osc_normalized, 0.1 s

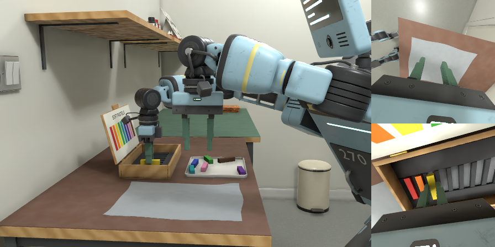R 639 -420 841, 1 0 -100, -42 -91 0, 15. L 622 -7 975, 1 0 -100, 90 -44 1, 40. Base. Camera 912 721 1152, -33 -93 -16, -94 34 -2

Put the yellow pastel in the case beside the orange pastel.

[0.000, 0.000, -0.013, -0.006, 0.002, 0.000, 0.77, 0.000, 0.000, 0.000, 0.000, 0.000, 0.000, 0.26, 0.000, 0.000, 0.000]
